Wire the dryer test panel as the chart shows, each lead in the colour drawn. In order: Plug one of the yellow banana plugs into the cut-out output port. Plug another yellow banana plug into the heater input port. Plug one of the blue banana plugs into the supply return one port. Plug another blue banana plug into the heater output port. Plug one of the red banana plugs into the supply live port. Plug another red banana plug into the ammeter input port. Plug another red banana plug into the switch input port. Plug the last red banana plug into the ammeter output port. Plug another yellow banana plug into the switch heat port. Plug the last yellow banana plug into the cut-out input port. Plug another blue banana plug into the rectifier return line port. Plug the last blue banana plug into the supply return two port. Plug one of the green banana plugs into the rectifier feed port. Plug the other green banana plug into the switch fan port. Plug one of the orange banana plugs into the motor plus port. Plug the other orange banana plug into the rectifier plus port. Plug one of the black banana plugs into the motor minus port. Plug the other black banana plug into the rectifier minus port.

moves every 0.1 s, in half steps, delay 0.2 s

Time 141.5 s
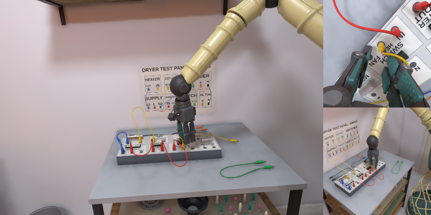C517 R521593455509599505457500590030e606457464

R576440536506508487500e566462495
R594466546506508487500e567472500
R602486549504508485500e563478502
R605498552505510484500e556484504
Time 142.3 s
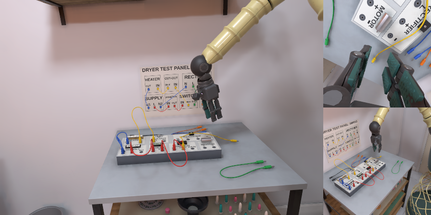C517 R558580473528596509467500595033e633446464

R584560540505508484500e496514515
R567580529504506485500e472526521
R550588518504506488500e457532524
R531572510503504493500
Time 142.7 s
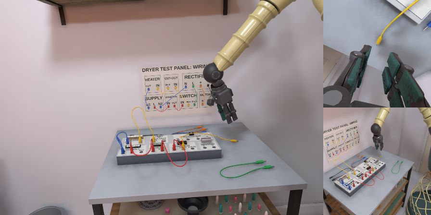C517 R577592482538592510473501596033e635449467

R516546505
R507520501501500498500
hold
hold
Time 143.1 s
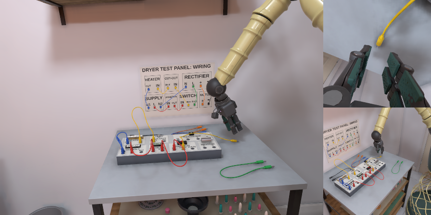C517 R581603484542590510475500597033e628454470

hold
R500510500499502504503
R501522498497502510492
R501532498496502515500
R503536497496502517489
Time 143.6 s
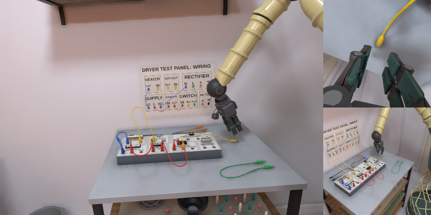C517 R581604483540591510476500597035e629455472

R503532497496500515500e524518522
R501526498498500509500e512516517
R500522500e498514512
R497518500
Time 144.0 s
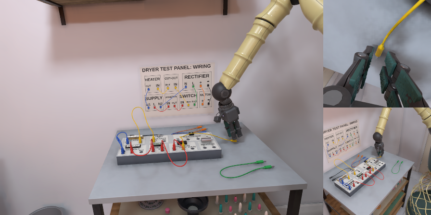C517 R582611483530595507477501597024e633458476

R497510500
hold
hold
R501500498500500500476
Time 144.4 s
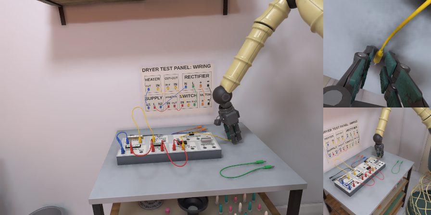C517 R582615483530595507477500597024e632460477

hold
hold
hold
R500496500
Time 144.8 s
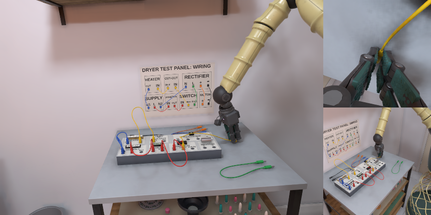C517 R582615483530595507477500597010e632460477

R499486502
R499474502
R500458500
R501448498
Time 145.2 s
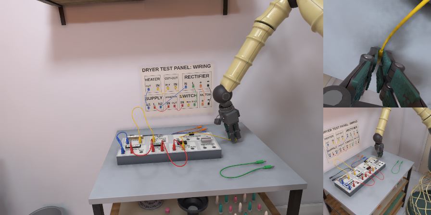C517 R582612484530595507477500597010e633458476

R501454498e533480488
R500468500500500500500e525488495
R500484500
hold
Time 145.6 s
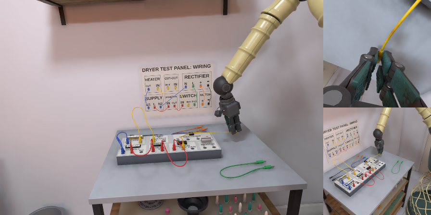C517 R582603483529595507477500597010e640454473

hold
hold
R493480499500496503500
R483454499499488507500
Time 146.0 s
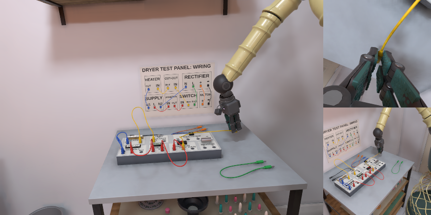C517 R582602483529595507477500597010e640453473

R467428493496478515500e568484493
R449414492492470519500e581492502
R430422494488464524500
R414442495486460527500
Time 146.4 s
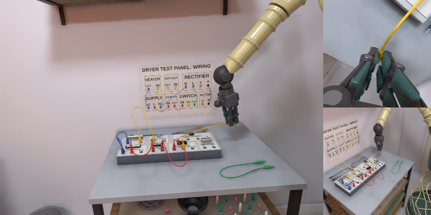C517 R575588483519598508462500593010e652450471

R401466495484458526500
R394482494483458525500
R390494496478458524500e488574562
R390500499478456524500e480586566
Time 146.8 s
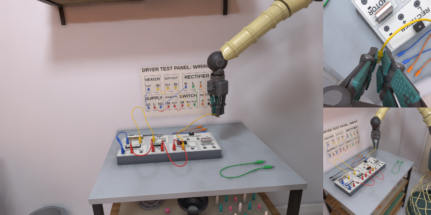C517 R555579481500600499436501577010e657458479

R392502500477458522500
R390502499474458520500
R389502497472458519500
R387506496472458516500
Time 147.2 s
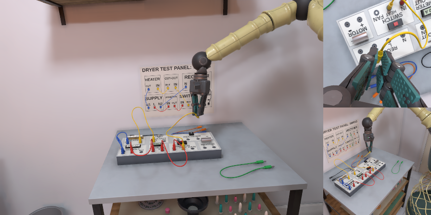C517 R532578481489597480415501552010e649475491

R387512496471458513500
R390524493470458512500
R405550493472462509500
R425574493475468505500e403608509
